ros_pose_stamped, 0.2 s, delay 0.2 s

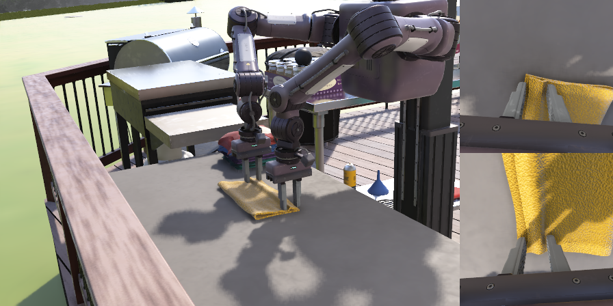R 446 -114 820, 0 0 -100, 100 0 0, 28. L 449 120 820, 0 0 -100, 100 0 0, 29. Base. Camera 1064 1260 1375, -35 -89 -30, -92 39 -7
right_pose: {position: {x: 0.4459, y: -0.1138, z: 0.8199}, orientation: {x: 0.707, y: 0.707, z: 0.002, w: 0.002}}
right_gripper: {position: 0.0283}
left_pose: {position: {x: 0.4485, y: 0.1201, z: 0.8196}, orientation: {x: 0.707, y: 0.707, z: -0.001, w: 0.001}}
left_gripper: {position: 0.0285}
base: {forward: 0.0000, left: 0.0000, turn_left: 0.000}

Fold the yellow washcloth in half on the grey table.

right_pose: {position: {x: 0.4386, y: -0.1136, z: 0.8248}, orientation: {x: 0.707, y: 0.707, z: 0.001, w: 0.001}}
right_gripper: {position: 0.0403}
left_pose: {position: {x: 0.4415, y: 0.1204, z: 0.8247}, orientation: {x: 0.707, y: 0.707, z: 0.003, w: 0.001}}
left_gripper: {position: 0.0396}
base: {forward: -0.0001, left: 0.0000, turn_left: 0.000}
